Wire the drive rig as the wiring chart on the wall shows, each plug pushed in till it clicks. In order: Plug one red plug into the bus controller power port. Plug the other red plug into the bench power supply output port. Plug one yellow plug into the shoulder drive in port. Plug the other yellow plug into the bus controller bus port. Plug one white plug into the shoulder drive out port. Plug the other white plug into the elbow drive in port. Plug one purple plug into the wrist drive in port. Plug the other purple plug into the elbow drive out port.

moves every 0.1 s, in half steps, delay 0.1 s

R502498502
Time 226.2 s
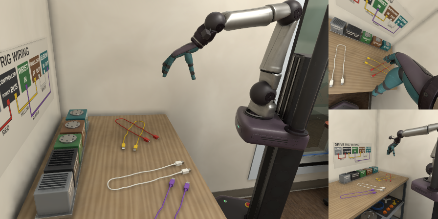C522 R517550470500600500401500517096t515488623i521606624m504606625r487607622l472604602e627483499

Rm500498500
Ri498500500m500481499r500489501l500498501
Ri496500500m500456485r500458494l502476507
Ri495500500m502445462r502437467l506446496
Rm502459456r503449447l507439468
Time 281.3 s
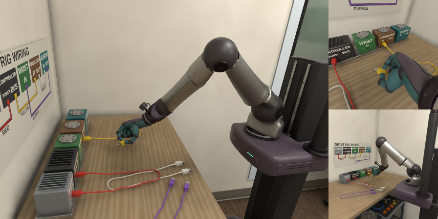C522 R462623452466583457422500562003t518533607i518559609m507544564r491541557l479538554e541520413

R446502393500574498500e556530397
R442504393502574500500e536528430
R435508401504568502500
R431514416504556504500e474530501
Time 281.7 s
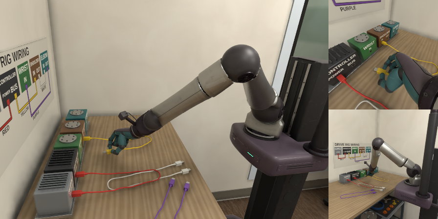C522 R451624433451584476457500590003t518533607i518559609m507544564r491541557l479538554e551523396

R433524440504538502500e455538514
R438530461504522502500e451548515
R449530479504510502500e458548508
R461524488504504502500e468542504
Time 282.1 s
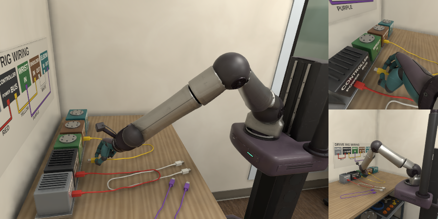C522 R441628425447584487473498596003t518533607i518559609m507544564r491541557l479538554e546528398

R478514495e480526503
R490506499
hold
hold
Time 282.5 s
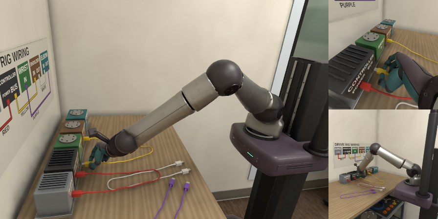C522 R437630424446584489474496597003t518533607i518559609m507544564r491541557l479538554e542533398

hold
hold
hold
R500498504
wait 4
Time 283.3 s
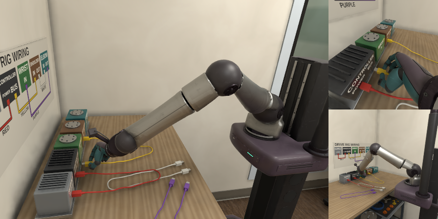C522 R437630424446584489474496597003t518533607i518559609m507544564r491541557l479538554e542533398

R496498500500504500500
R492500498500506498500
R490500499500506498500e483504519
R490500499e483502521
R490498499e487500519
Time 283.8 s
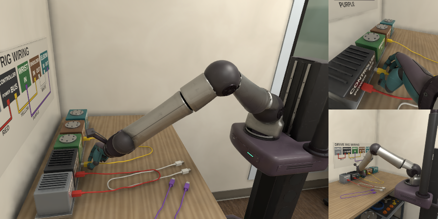C522 R436631424447584490476496597003t518533607i518559609m507544564r491541557l479538554e540534400

R490498499498502500500
R490498497498504500500
R490498499496506500500
R488498499494508500500
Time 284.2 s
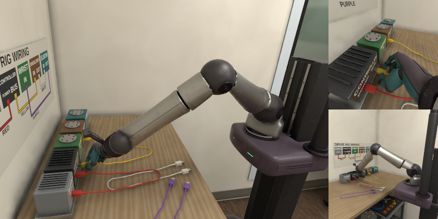C522 R434631423447584491478497597003t518533607i518559609m507544564r491541557l479538554e538534402

R488498495494508500500
R488498495494508498500
R490498495494508498500
R490498495494508500500e485504521
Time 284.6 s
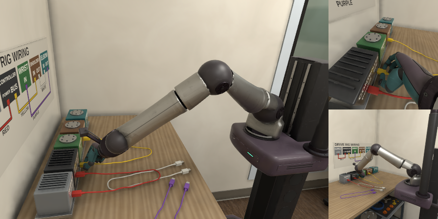C522 R432631423447584491483500598003t517533607i518559609m507544564r491541557l479538554e537535404

R490498495e485502521
R490498495e487504517
R490498495498500500500e493504510
R492498494
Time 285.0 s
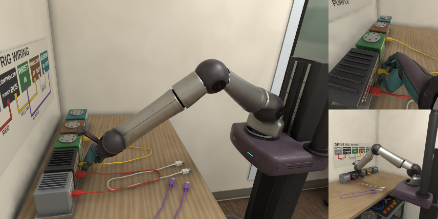C522 R432631423447584491487502599003t515534606i518560609m507544564r491541557l479538554e535535407

R492498494
R490498495
hold
R488498495
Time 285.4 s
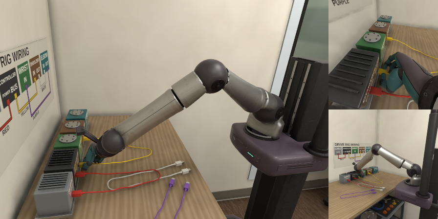C522 R431631423447584491487502599003t515534606i518560609m507544564r491541557l479538554e534535408

R488498493
R486498493
R486500493
R490498495
